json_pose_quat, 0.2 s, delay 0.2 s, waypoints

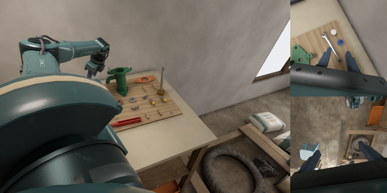R 357 -382 371, 0 0 -100, 0 100 0, 110. L 233 800 133, -29 41 -87, 82 58 0, 41. Base. Head 54 40. Camera 79 69 558, 45 62 -64, 81 -58 0
{"right": {"position": [0.357, -0.382, 0.371], "rotation": [0.000, 0.000, -1.000, 0.000], "gripper": 0.110}, "left": {"position": [0.233, 0.800, 0.133], "rotation": [0.230, -0.444, -0.858, -0.119], "gripper": 0.041}, "base": [0.000, 0.000, 0.000], "head": [0.949, 0.700]}

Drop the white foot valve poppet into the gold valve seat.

{"left": {"position": [0.206, 0.820, 0.123], "rotation": [0.230, -0.442, -0.859, -0.120]}, "head": [0.947, 0.700]}
